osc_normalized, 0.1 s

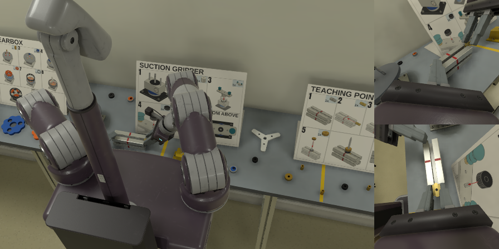R 415 114 53, 0 62 -79, 100 0 0, 20. L 398 257 63, 84 -49 -23, -54 -71 -46, 0. Base. Camera -501 -326 1417, 59 18 -79, 24 -97 -5

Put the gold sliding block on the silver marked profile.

[0.000, 0.003, -0.003, 0.000, 0.000, 0.000, 0.78, 0.000, 0.000, 0.000, 0.000, 0.000, 0.000, 1.00, 0.000, 0.000, 0.000]
